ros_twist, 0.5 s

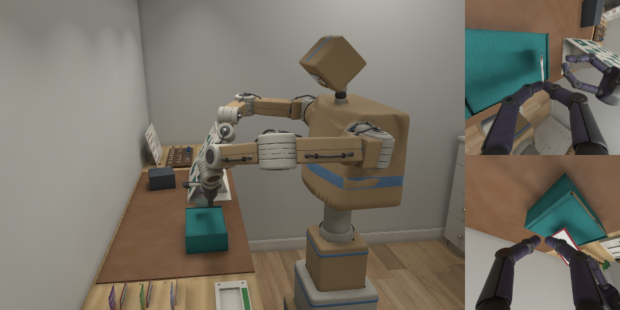R 490 -104 141, 42 37 -83, -66 75 0, 6, tips 0 -11 146, 0 11 146. L 471 8 156, 1 -70 -71, 1 -71 70, 0, tips 0 7 145, 0 -5 146. Base. Camera 489 1210 693, -8 -95 -30, -100 9 -3

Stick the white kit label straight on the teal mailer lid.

right_twist: {linear: {x: 0.000, y: -0.001, z: 0.000}, angular: {x: 0.00, y: 0.00, z: 0.00}}
right_gripper: {position: 0.006}
right_thumb: {thumb_x: 0.000, thumb_y: 0.000, thumb_z: 0.000}
right_index: {index_x: 0.000, index_y: 0.000, index_z: 0.000}
left_twist: {linear: {x: 0.000, y: -0.009, z: 0.004}, angular: {x: 0.00, y: -0.01, z: 0.01}}
left_gripper: {position: 0.000}
left_thumb: {thumb_x: 0.000, thumb_y: 0.000, thumb_z: 0.000}
left_index: {index_x: 0.000, index_y: 0.000, index_z: 0.000}
cmd_vel: {linear: {x: 0.000, y: 0.000}, angular: {z: 0.000}}
